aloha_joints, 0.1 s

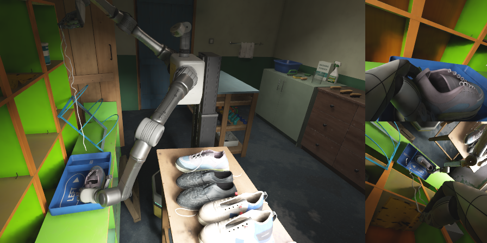R joints 125 26 -70 42 -75 82 53, 692 133 833, 90 22 -37, -43 35 -83, 0, tips 18 48 134, 18 57 136, 7 49 68, -11 47 60. L joints 44 57 -114 57 59 50 85, 604 424 49, 4 -79 -61, -100 -2 -4, 66, tips 11 -5 134, 26 -87 136, 7 -88 135, -11 -91 131. Torso joints 684. Base. Camera 333 1328 869, -19 -88 -43, -98 19 5
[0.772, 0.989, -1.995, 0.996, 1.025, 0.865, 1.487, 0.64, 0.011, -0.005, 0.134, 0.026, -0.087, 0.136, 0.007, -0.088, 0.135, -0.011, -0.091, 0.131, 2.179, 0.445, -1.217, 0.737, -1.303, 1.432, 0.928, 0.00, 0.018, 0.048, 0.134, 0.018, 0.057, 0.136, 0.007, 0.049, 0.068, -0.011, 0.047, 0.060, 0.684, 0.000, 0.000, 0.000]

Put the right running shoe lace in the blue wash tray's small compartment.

[0.760, 0.966, -1.998, 0.954, 1.025, 0.883, 1.502, 0.49, 0.008, -0.057, 0.121, 0.023, -0.057, 0.129, 0.006, -0.070, 0.132, -0.011, -0.085, 0.131, 2.178, 0.445, -1.217, 0.736, -1.303, 1.431, 0.927, 0.00, 0.023, 0.088, 0.110, 0.027, 0.012, 0.107, 0.007, 0.048, 0.068, -0.011, 0.046, 0.060, 0.684, 0.000, 0.000, 0.000]
